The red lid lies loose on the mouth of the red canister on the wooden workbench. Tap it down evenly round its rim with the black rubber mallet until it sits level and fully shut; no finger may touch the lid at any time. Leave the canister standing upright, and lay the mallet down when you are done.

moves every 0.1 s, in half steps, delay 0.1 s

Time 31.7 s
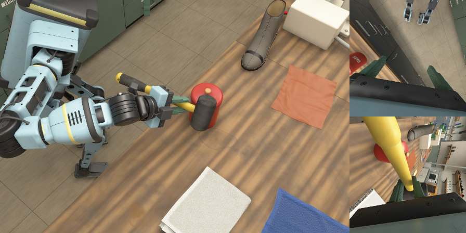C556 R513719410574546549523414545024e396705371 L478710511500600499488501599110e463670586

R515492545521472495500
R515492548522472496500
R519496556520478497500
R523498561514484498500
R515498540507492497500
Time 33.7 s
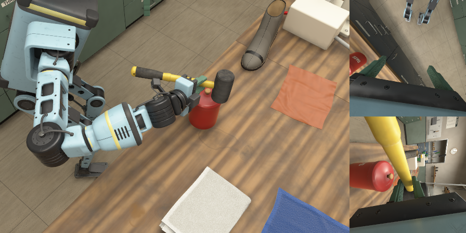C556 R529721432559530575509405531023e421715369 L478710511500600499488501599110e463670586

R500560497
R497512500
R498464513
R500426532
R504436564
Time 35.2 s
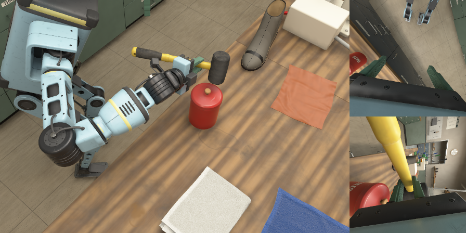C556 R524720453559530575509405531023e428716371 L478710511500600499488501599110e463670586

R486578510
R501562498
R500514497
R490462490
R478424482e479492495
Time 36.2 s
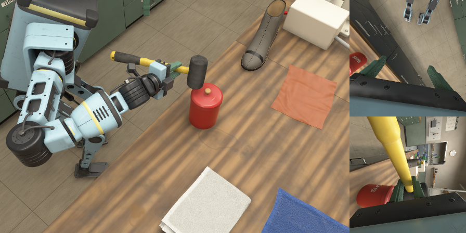C556 R508725449559529575509405530023e409714369 L477710511500600499488501599110e463670586

R503516500
R502466484
R502426470
R500436441
R499476423
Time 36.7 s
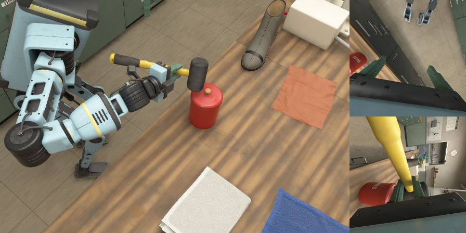C556 R508720445559530575509405531023e407713369 L478710511500600499488501599110e463670586

R498536444
R501576478
R501562498
R500514503
R500462500
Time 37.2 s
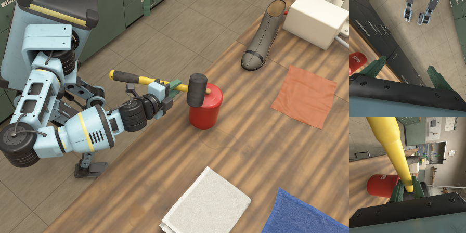C556 R508729435560528575506405530023e402715369 L478710511500600499488501599110e463670586

R500422500
R499434502
R498470503
hold
hold
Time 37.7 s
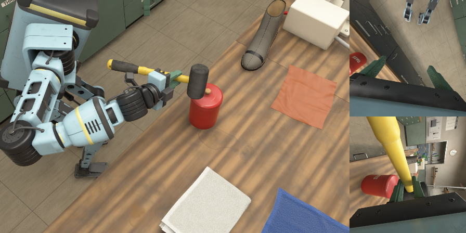C556 R508718435559530575509405531023e403713369 L478710511500600499488501599110e463670586

R493498461494510498500e478504504
R485496428486518500500
R485498425482524502500
R489504443479528502500
R494506454478530504500
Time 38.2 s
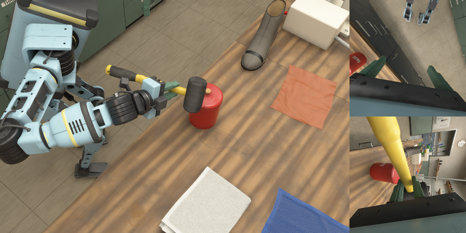C556 R506718422568538562515409539023e395712370 L478710511500600499488501599110e463670586

R494504454477528505500
R492506453478528507500
R491506454480528508500e477458515
R491508454480528508500e481458516
R491510454479528509500e484452518
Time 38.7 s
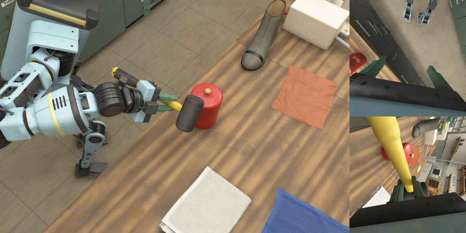C556 R504721409578553532534420550023e386701374 L478710511500600499488501599110e463670586

R489510453480528510500e489452519
R489512453482530512500e494454518
R488512455482530514500
R487514456482528514500
R487516456484528516500
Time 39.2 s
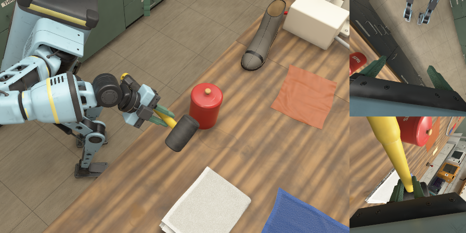C556 R501725396575566499557435550023e384688379 L478710511500600499488501599110e463670586

R487516456484528516500
R487518456486528517500
R487520459487530518500
R486522461487530518500
R485522462489528519500
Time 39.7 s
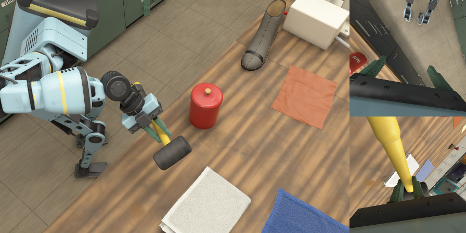C556 R498730384559575471579453539023e390679381 L478710511500600499488501599110e463670586

R486524465490528520500e543486499
R484524467490528520500e548490498
R486526468490530520500
R486528471493530520500
R485530472495528521500
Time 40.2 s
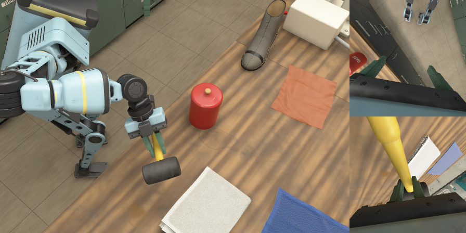C556 R494738375532581451595473517023e402675381 L478710511500600499488501599110e463670586

R486530475497528522500
R486530478497530522500
R487532481497528522500
R487532484498528523500
R486532485501528523500
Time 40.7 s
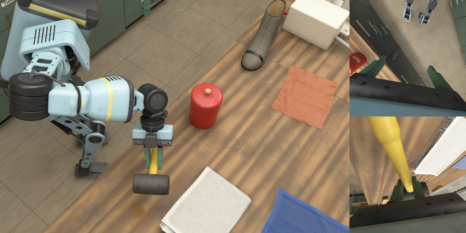C556 R490747368500583445599494491023e417676380 L478710511500600499488501599110e463670586

R488532486502528521500
R488536489502528521500
R489538492502530521500
R490544493505528521500
R493554493503522517500
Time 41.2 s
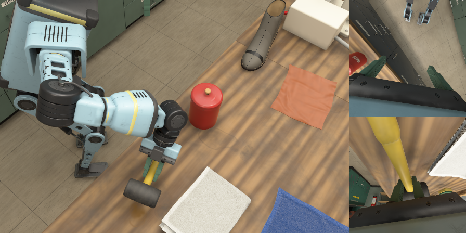C556 R486757365468581452592515463023e432681380 L478710511500600499488501599110e463670586

R496562495502514511500
R498560496
R500548497
R500526500
R499510502500502500500
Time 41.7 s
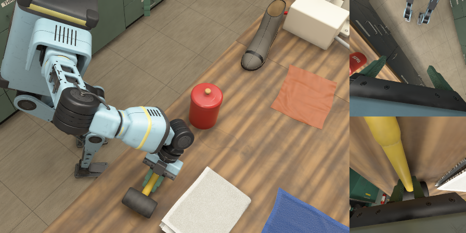C556 R485772363458580457587522456023e441689380 L478710511500600499488501599110e463670586

R502504501
hold
R500506500502500501520
hold
hold
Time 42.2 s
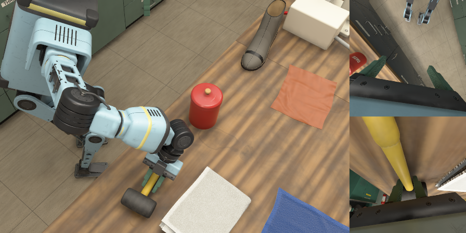C556 R485773363458580457587521455035e442690380 L478710511500600499488501599110e463670586

hold
R502496504
R512476514
R523452523
R526430529
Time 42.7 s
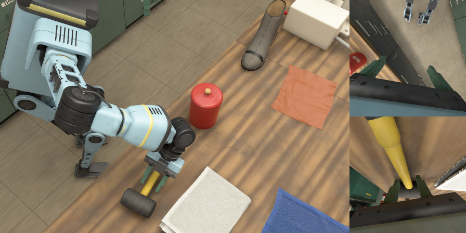C556 R487769365458580457587522455043e442689381 L478710511500600499488501599110e463670586

R523414526
R516400516
R507398507
R500436503
R499478502
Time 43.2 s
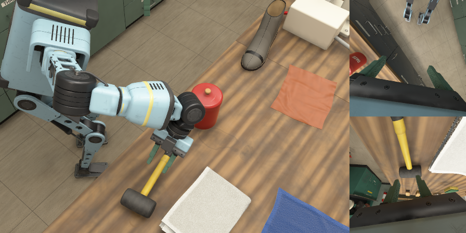C556 R491745370458580457587521456043e442678385 L478710511500600499488501599110e463670586

R501500498
hold
hold
hold
hold
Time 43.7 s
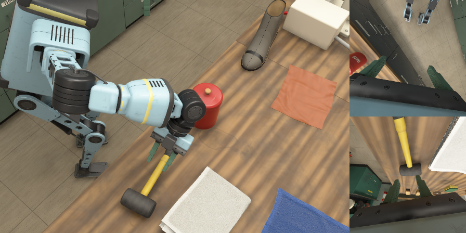C556 R491745370458580457587522455043e441677386 L478710511500600499488501599110e463670586

hold
hold
hold
hold
hold
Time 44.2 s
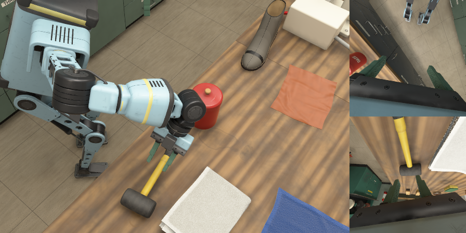C556 R491745370458580457587522455043e441677386 L478710511500600499488501599110e463670586

hold
hold
hold
hold
hold
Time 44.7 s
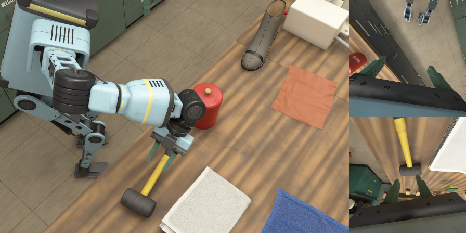C556 R491745370458580457587522455043e441677386 L478710511500600499488501599110e463670586

done
